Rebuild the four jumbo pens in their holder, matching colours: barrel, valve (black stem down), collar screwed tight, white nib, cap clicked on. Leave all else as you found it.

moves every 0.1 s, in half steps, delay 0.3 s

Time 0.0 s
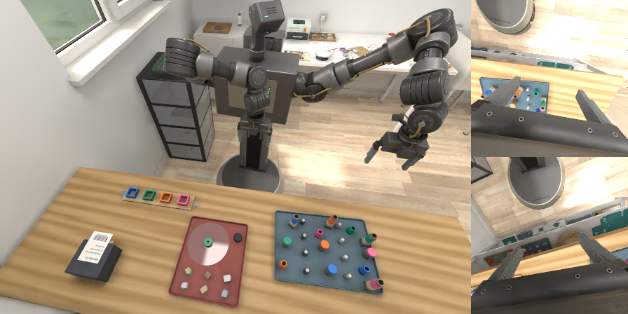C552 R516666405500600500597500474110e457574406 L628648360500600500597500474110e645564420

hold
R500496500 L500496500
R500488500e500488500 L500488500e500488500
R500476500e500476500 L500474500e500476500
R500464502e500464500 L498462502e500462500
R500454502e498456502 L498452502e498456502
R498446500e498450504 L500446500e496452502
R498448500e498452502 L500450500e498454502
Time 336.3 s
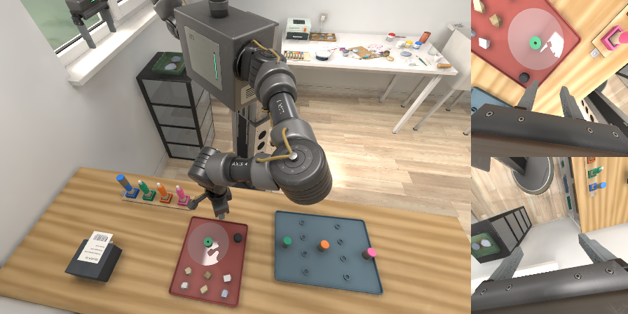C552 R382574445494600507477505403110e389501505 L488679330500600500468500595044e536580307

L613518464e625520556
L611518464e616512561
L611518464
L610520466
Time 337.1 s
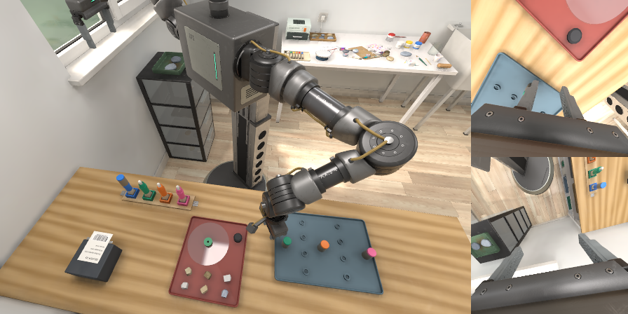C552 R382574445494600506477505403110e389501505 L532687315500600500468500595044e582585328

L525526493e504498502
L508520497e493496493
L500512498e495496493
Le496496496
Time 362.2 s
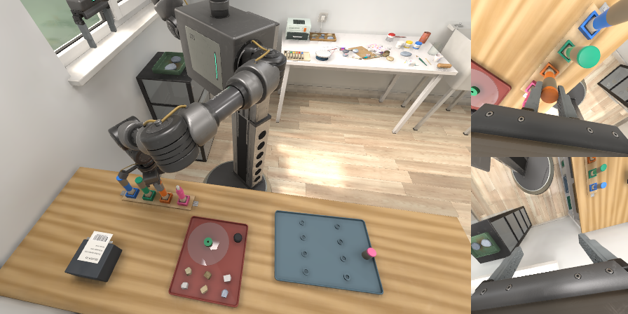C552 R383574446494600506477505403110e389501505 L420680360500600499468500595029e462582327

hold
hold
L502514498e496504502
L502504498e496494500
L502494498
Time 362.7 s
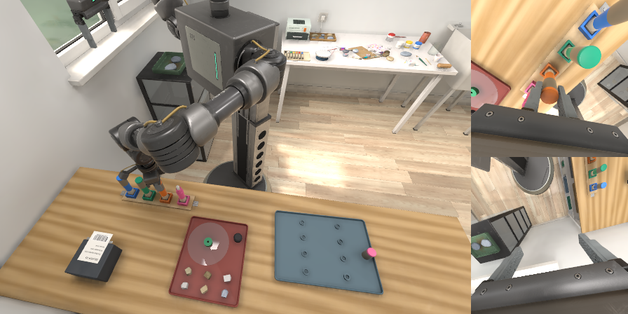C552 R383574446494600506477505403110e389501505 L420680360499600500468500595029e462583327

L502486500
L502484500
hold
L502496500
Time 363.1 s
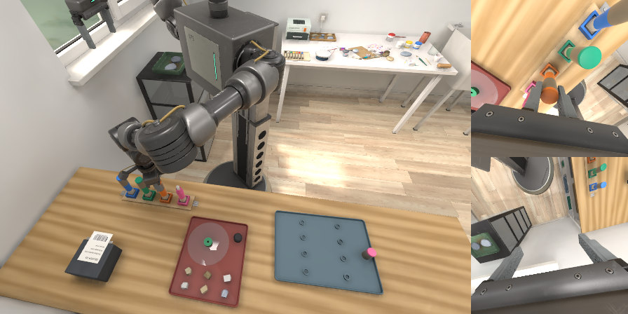C552 R382574445494600507477505403110e389501505 L419679360500600500468500595029e462581327

L500498500
hold
hold
hold
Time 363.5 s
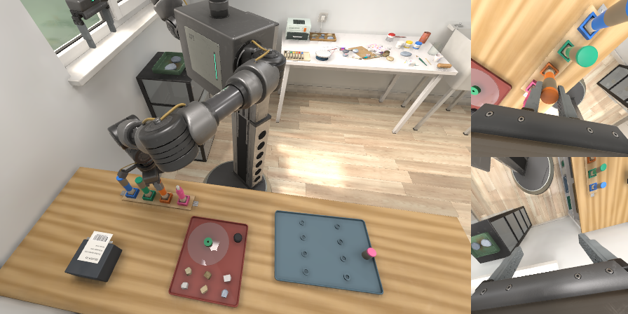C552 R382574445494600506477505403110e389501505 L420678360499600500468500595029e462580327

L502508500
L502516500
L502518500
L500512500
hold
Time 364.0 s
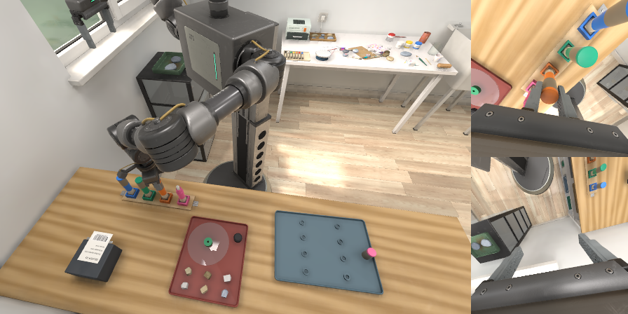C552 R382574445494600506477505403110e389501505 L420679360499600500468500595029e462581327

hold
hold
hold
L500506498500500498515
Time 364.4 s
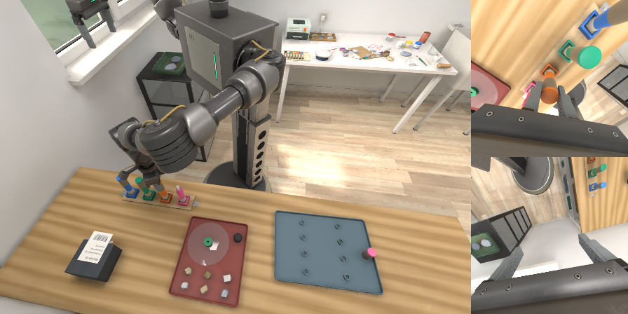C552 R382574445494600506477505403110e389501505 L420680360499600500468500595029e462582327

hold
hold
L500504500
hold
hold
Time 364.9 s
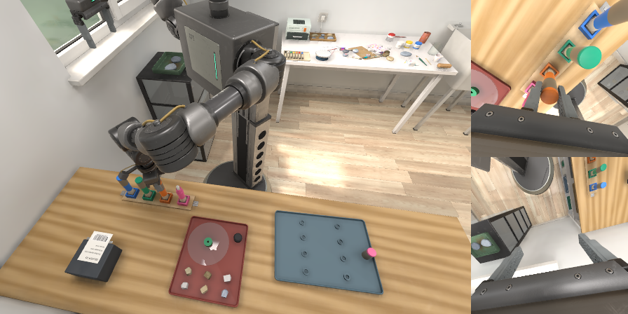C552 R382574445494600506477505403110e389501505 L420681360500600500468500595043e462582327

hold
hold
hold
L500478500
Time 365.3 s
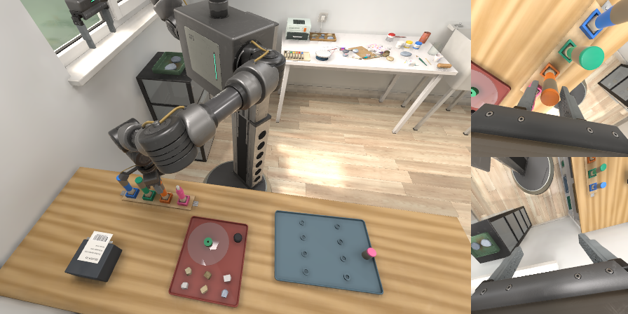C552 R382574445494600507477505403110e389501505 L420681360500600500468500595044e462582327

L500456500
L504434498
L514430498
L542448489
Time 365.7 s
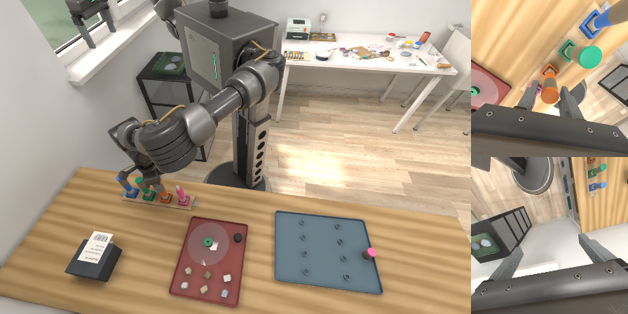C552 R382574445494600507477505403110e389501505 L419677360500600500468500595044e462580327

L575476478
L600500471e578492452
L610508468
L614512468
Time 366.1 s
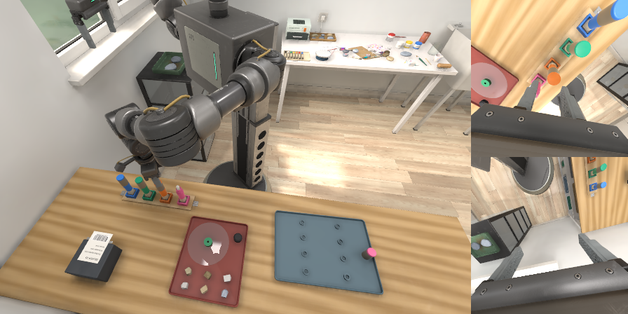C552 R382574446494600506477505403110e389501505 L427667358500600500468500595044e469573322

L612514468
L612514468
L612514468
L613514464e620510473
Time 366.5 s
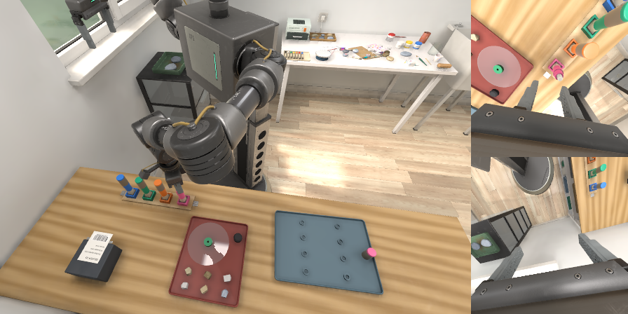C552 R382574445494600507477505403110e389501505 L449669351500600500468500595044e488573313

L609514458e625510482
L608514454500500500500e638512489
L606512451e643514500
L606514451e648514510
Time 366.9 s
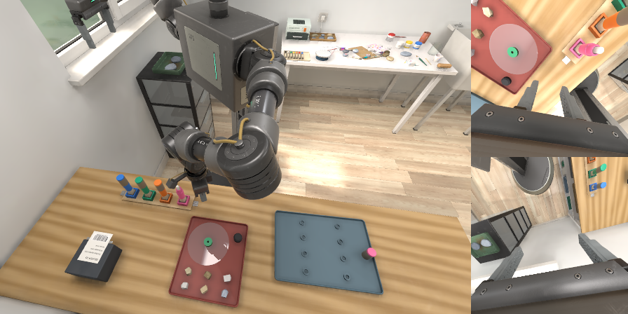C552 R382574445494600506477505403110e389501505 L471672343500600500468500595044e512576307

L606512451
L607512458
L612512466
L615512477
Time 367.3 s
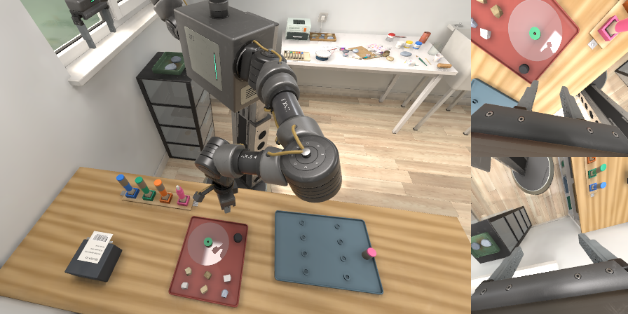C552 R382574445494600506477505403110e389501505 L492674333500600500468500595044e541579308

L614512485
L614514489
L614514489
L614514485e607508590
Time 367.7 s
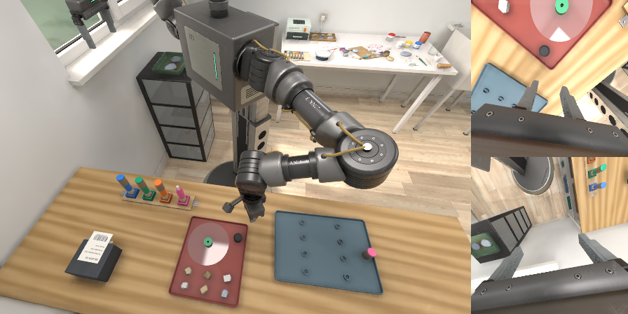C552 R382574445494600507477505403110e389501505 L515677327500600500468500595044e570583319

L615512481
L616512475
L612512470
L612514468
